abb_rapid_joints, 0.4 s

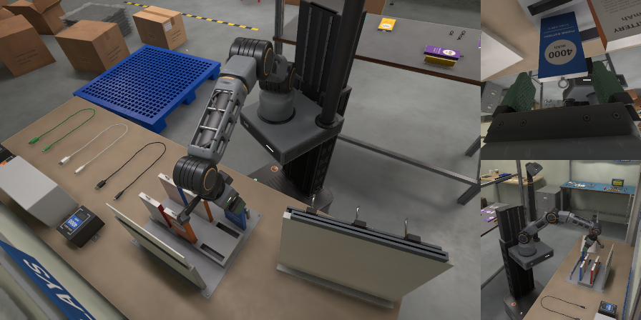R joints -35 44 66 6 90 -164, 467 309 180, -33 -11 -94, 31 -95 0, 86. Torso joints 521. Base. Camera 596 670 786, -29 -57 -77, -84 53 -7
MoveAbsJ [-35.1,44.0,65.6,5.6,89.9,-164.2], vmax, fine, tool0;
g_MoveTo 85.7;
Set_torso [521.0];
Set_base [0.0,0.0,0.0];

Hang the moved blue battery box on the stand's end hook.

MoveAbsJ [-35.2,44.0,69.6,5.7,85.8,-164.4], vmax, fine, tool0;
